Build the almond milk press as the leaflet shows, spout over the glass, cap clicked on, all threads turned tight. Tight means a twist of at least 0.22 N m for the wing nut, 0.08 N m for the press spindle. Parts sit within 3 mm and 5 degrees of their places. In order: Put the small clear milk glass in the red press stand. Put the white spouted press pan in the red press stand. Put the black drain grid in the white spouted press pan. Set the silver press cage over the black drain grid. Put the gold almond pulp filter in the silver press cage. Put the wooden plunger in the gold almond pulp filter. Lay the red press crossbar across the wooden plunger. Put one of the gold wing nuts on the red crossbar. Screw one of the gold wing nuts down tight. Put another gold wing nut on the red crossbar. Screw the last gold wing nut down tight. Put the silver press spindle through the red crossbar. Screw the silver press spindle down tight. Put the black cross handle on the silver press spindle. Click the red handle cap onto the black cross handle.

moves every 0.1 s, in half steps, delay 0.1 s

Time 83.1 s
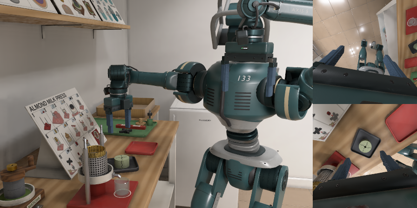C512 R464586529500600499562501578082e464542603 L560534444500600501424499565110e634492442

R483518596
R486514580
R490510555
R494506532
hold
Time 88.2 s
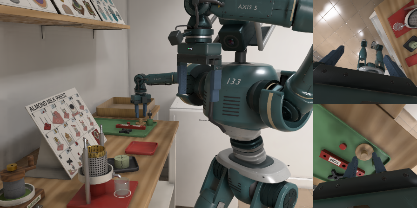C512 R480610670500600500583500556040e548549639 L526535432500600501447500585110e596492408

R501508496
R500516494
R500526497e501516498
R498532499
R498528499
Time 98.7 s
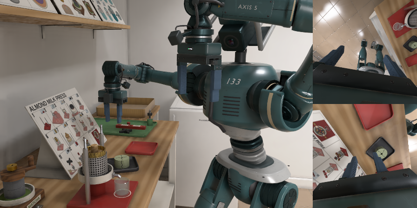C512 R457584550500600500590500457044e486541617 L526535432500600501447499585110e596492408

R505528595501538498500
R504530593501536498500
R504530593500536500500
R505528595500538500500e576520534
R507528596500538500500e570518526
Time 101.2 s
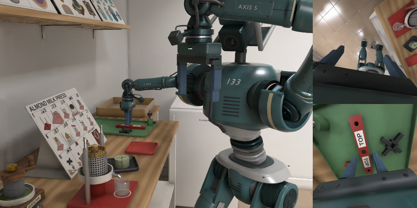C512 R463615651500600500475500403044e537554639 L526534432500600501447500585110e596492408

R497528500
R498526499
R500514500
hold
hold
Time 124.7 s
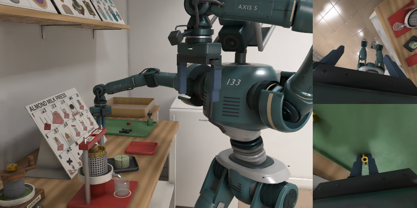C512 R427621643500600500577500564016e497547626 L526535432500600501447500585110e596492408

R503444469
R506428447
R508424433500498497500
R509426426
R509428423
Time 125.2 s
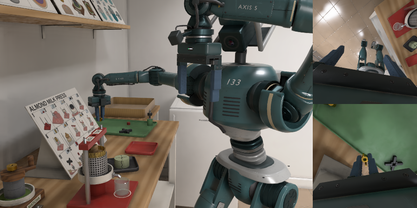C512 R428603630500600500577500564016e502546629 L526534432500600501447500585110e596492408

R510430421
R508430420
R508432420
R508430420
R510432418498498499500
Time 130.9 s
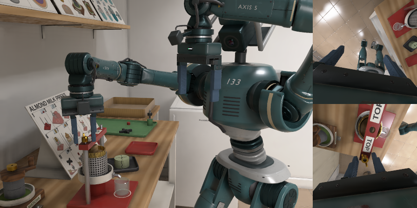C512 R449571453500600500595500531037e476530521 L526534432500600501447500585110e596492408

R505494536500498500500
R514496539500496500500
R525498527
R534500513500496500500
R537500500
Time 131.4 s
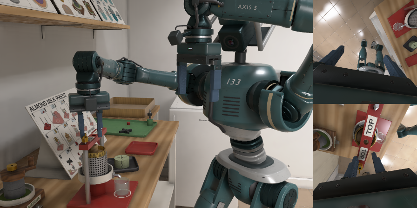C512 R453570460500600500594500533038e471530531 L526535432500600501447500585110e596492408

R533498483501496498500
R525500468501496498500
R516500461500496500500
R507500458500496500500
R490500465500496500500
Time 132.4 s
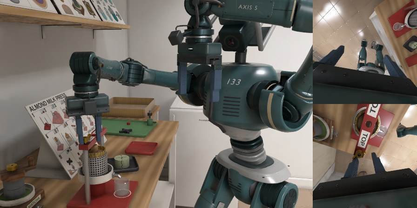C512 R452570450501600500592499540037e477529519 L526535432500600501447500585110e596492408

R483500544500496500500
R493500544
R511500533500496500500
R527500524
R536500510500496500500
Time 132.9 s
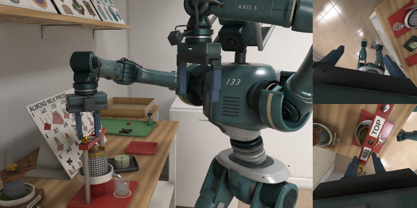C512 R451570460500600499590500543038e471530530 L526535432500600501447500585110e596492408

R538500496501496498500
R531500479501496498500
R523500467
R513500461500496500500
R504500459
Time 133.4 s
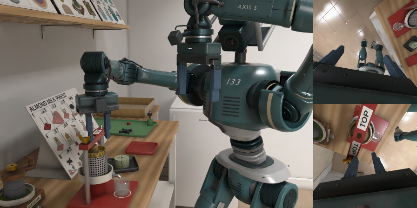C512 R459570456500600500589500545037e472530529 L526534432500600501447500585110e596492408

R486502467500496500500
R470502479500496500500
R463502494499496502500
R462502510499496502500
R468502525
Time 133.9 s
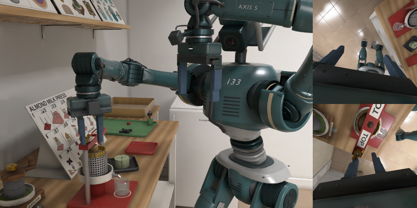C512 R453571450500600500587500549037e477530520 L526534432500600501447500585110e596492408

R474500536500498500500
R485500542500496500500
R499500541500496500500
R518500531500496500500
R531500522
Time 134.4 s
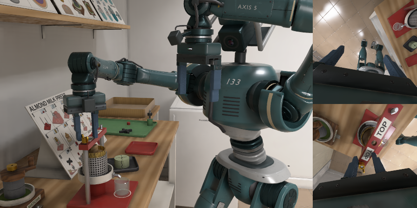C512 R450571460500600500586500552038e471530529 L526535432500600501447500585110e596492408

R536500505501498498500
R535500488501496498500
R531500474500496500500
R524500466500496500500
R511500462500494500500
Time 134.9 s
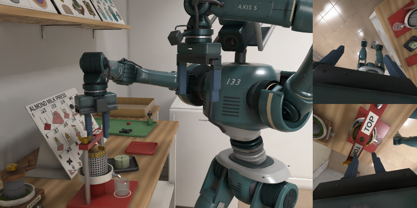C512 R458571458500600500584500554037e471530531 L526535432500600501447500585110e596492408

R497500463
R479502469500496500500
R467502480
R463502497499496502500
R463502515499496502500
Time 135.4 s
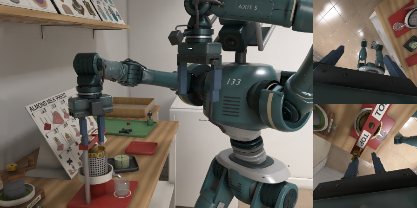C512 R454571451501600500582499557037e476530521 L526534432500600501447500585110e596492408

R467500529
R474500536500498500500
R487500539500496500500
R507500535500496500500
R522500530500496500500
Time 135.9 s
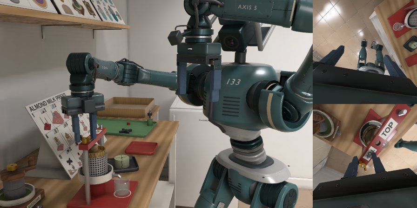C512 R449571459500600500580500560038e472530527 L526535432500600501447500585110e596492408

R533500520
R536500502501498498500
R534500485501496498500
R531500471
R524500466500496500500
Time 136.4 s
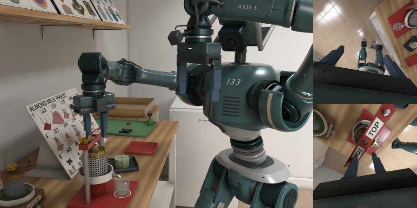C512 R456571460500600500578500562038e470531533 L526534432500600501447500585110e596492408

R510500464500494500500
R490500465500496500500
R474502472498496499500
R466502481
R463502500499496502500
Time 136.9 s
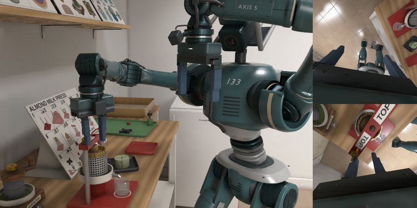C512 R455571452501600500576499565037e475530523 L526534432500600501447500585110e596492408

R467502517500496503490
R473500513
R482500503
hold
hold
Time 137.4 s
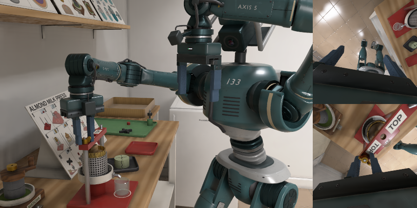C512 R449571453500600500575500567027e476530521 L526534432500600501447500585110e596492408

hold
hold
hold
R500500500498500499483
hold
R500500500500500500500
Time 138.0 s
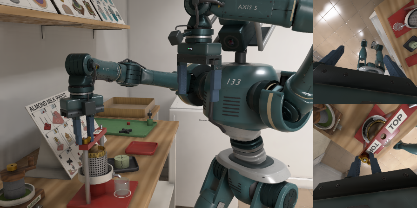C512 R449571453500600500575500567021e476530522 L526535432500600501447500585110e596492408

hold
hold
R500500500500500500493
R500500500500520500500
R500500500501556498500
R500500500501580498500
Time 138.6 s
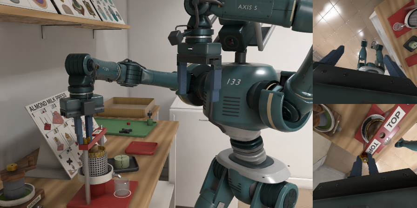C512 R449571453500600500582500557017e476530522 L526534432500600501447500585110e596492408

R500500500503586500500
R500500500503574500500
R498500499501552498500
R498500499500538500500
R498500499500534500500
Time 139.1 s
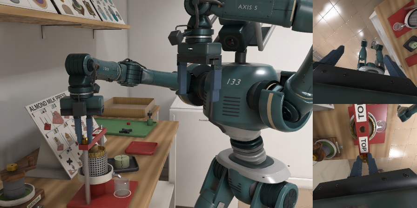C512 R449571453500600500600500496017e476530521 L526534432500600501447500585110e596492408

R498500499500532500500
R498500499500532500500
R498500499500526500500
hold
hold
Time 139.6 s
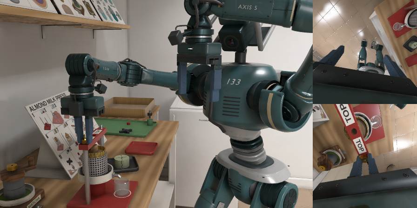C512 R449571453500600500596500472017e476530522 L526534432500600501447500585110e596492408

hold
R498500499500504500519
hold
hold
hold
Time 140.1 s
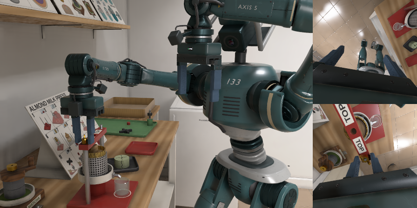C512 R449571453500600500595500470035e476530521 L526535432500600501447500585110e596492408

hold
hold
R502492501
R500476503
R501460514500496500500
R502454534500492500500
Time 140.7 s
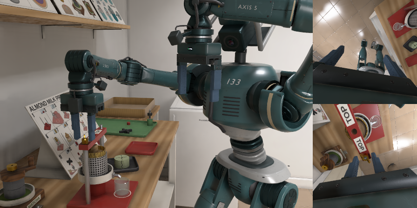C512 R449568453500600500595500470036e476529521 L526535432500600501447500585110e596492408

R503462561500488500511
R505476589500482500500
R506492606500480500500e459498615
R508504610500482500500e469500618
R508510610501480498500e483494617
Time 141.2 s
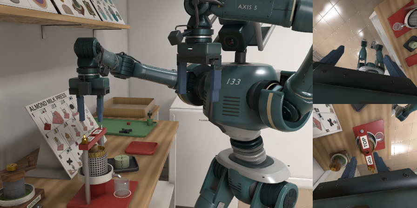C512 R450561475499600499599500484047e468525542 L526534432500600501447499585110e596492408

R508512610501476498500e492498613
R506516609501476498500e498510609
R502520608501476498500
R498522607501478498500
R496524608501480498500
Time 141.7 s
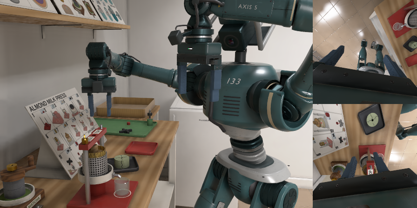C512 R452565505500600500600500506047e466527573 L526534432500600501447499585110e596492408

R496526605503482500500
R495528607503484500500
R494528608504484501500
R494528608510482504500
R494530608514480502500
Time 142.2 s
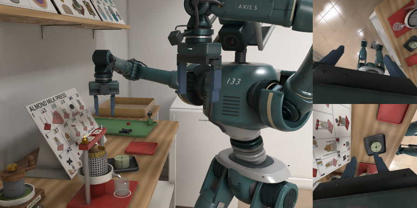C512 R451573535499600502597500523047e473535600 L526534432500600501447499585110e596492408

R492528607516480503500
R491528608515480505500
R492528607513480506500
R491528608513480506500
R492528607513480506500
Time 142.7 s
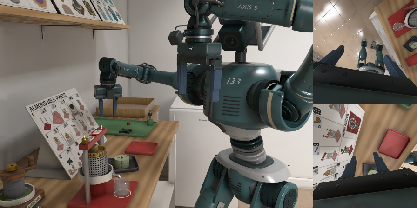C512 R449581565493599514591500542047e487542618 L526534432500600501447499585110e596492408

R491528606513480506500
R489528607512482508500
R488528606512484508500e569516536
R485528606512484508500e569520531
R479528604513482509500
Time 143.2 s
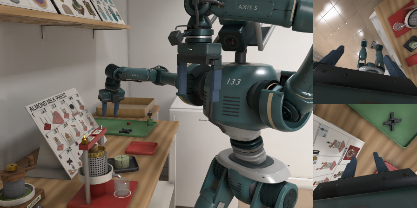C512 R446589594484596524582500557047e507546631 L526535432500600501447500585110e596492408

R473530601512480510500
R466532600511480509500
R459532597511478509500
R448534590509482511500e517502504
R438534584509490511500e494508498
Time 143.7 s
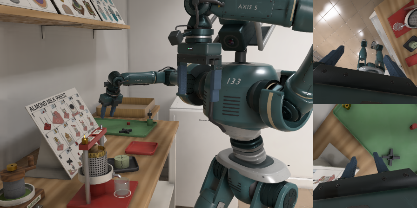C512 R437598622471591529570499572047e521548637 L526535432500600501447500585110e596492408

R424532572509498511500
R412532559511500512500
R406534551511500512500
R405534545508500512500
R407534544505500510500
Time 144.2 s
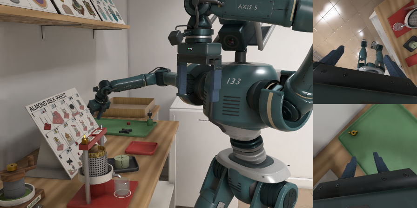C512 R415607641462585536568499574047e510547633 L526535432500600501447500585110e596492408

R408534542
R420528534
R443518522
R468510509
R486504501
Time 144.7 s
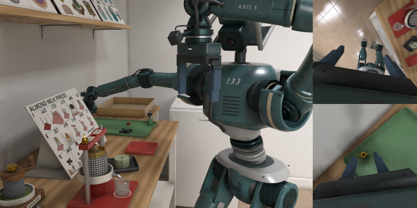C512 R396614651460583538568499574047e490547620 L526535432500600501447500585110e596492408

hold
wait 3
R498500499
R498500496
hold
hold
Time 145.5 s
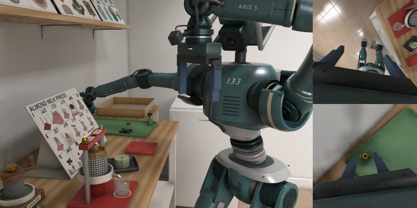C512 R394614651459583538568500574047e488547619 L526534432500600501447500585110e596492408

hold
R496512505500502500500
R492522509500504500500
R492524509502506501500
R495520509
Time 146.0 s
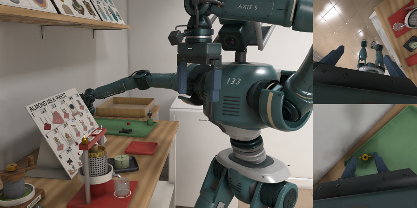C512 R393618652460583539569500572047e486548616 L526535432500600501447500585110e596492408

R496512507
hold
hold
R498500499500500500487
hold
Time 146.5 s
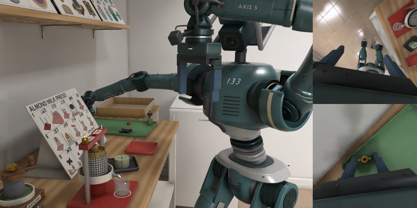C512 R393620653460583540570500571047e484550614 L526534432500600501447500585110e596492408

hold
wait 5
R502500501
hold
R502502501
hold
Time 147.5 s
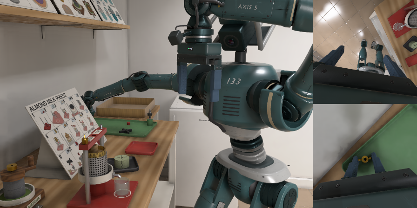C512 R393620653460583540570500571037e484550614 L526534432500600501447500585110e596492408

hold
R506494500
R515488497498496499500
R538490493500490500500
R557496486500484500500
R568498482500482500500
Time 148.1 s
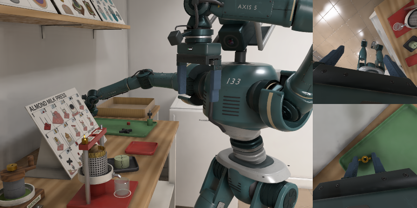C512 R399618652458583538566499575037e489548620 L526535432500600501447500585110e596492408

R572498481500480500500e589500553
R575498480500478500500e590508546
R575500480498480499500e584504538
R570502481498482499500e574500527
R558504484500484500500
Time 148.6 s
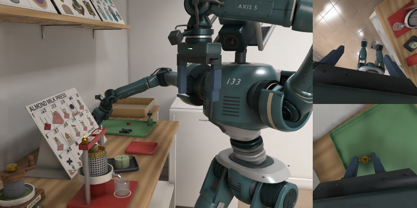C512 R419618646452583529551500586037e513547634 L526534432500600501447500585110e596492408

R535510490500488500500
R514514496
hold
R500502500
hold
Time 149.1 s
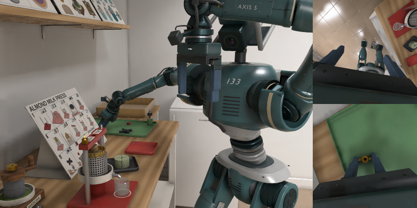C512 R425620644450583525545500589037e522547637 L526535432500600501447500585110e596492408

hold
R500500500500500500511
hold
hold
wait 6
R500490500
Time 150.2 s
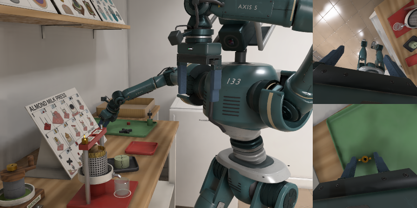C512 R425620644450583525545500589048e522547637 L526534432500600501447500585110e596492408

R500482500498502499500
R500478500497514495500
R500480500495530490500
R500488500488554484500
R500494500480574480486
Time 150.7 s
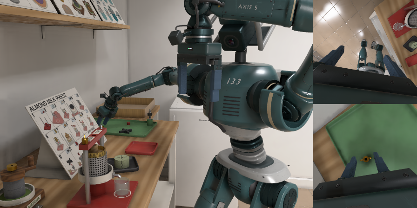C512 R426615644459586530559500580048e520546637 L526534432500600501447500585110e596492408

R498498499476584482500
R501500498472588484500
R501502498469588487500
R501502498468588494500
R498502499469586499500
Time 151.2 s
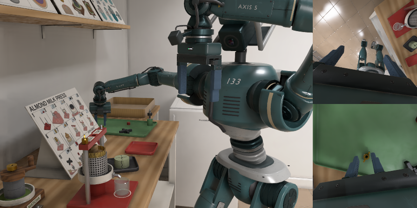C512 R426615644497597523599500511034e502546629 L526535432500600501447500585110e596492408

R500502500470580504500
R500500500476568506500
R500498500483552507500
R499500502490528505500
R500500503496508502500
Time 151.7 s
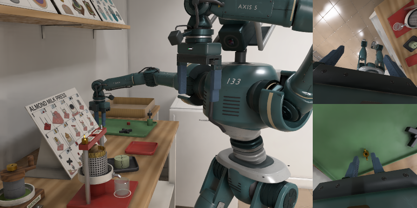C512 R426615644500600501586500449034e497546626 L526534432500600501447500585110e596492408

hold
hold
R504504498502496501500
R507508498502494501500
R506516500
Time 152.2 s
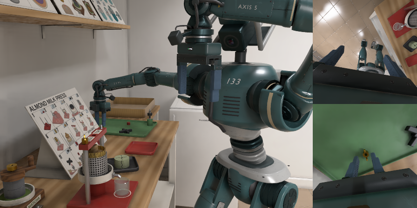C512 R426616644500600500586500449034e497546626 L526535432500600501447500585110e596492408

R504524501
R502526501
R500520500
R498512499
hold
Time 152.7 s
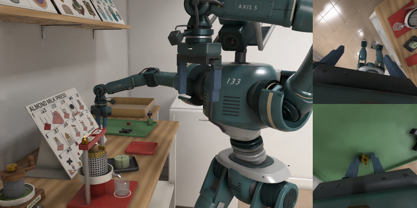C512 R427621644500600500587500450034e497546626 L526534432500600501447500585110e596492408

R500500500
R500500500500500500477
hold
hold
hold
hold
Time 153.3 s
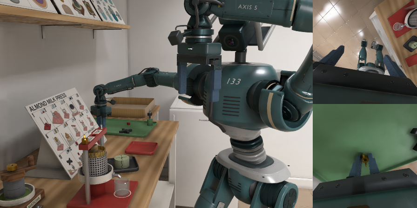C512 R427621644500600500587500450017e497546626 L526535432500600501447500585110e596492408

hold
R500500500500500500494
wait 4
R500482500
R500460500
R501430496
R504408490500498500500
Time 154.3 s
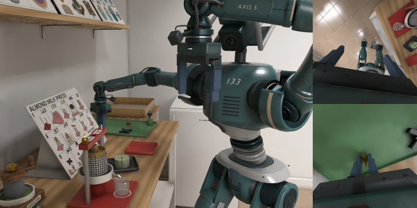C512 R427615644500600500587500450016e498546627 L526534432500600501447500585110e596492408

R507406474
R511414454500498497500
R513438430500494497500
R517464414500492500500
R520476401500492500500
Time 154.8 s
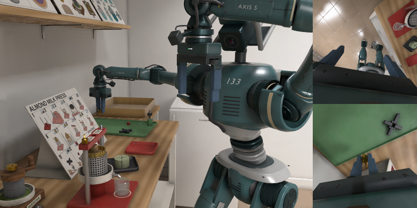C512 R429594631500600501588501453016e503545630 L526535432500600501447500585110e596492408

R521478394498492499500
R521480391498492499500
R521482391500492497500
R521480391500492497500
R521480394498492499500
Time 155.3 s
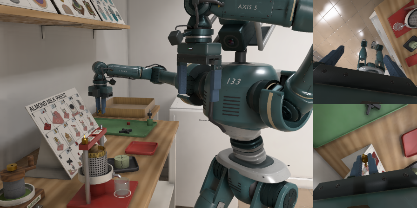C512 R435588602500600501592501460016e504544630 L526534432500600501447500585110e596492408

R522480392498492499500
R521480394498492499500
R521478394498492499500
R521478394498494499500
R519480395500494500500e449488458 Le500500500
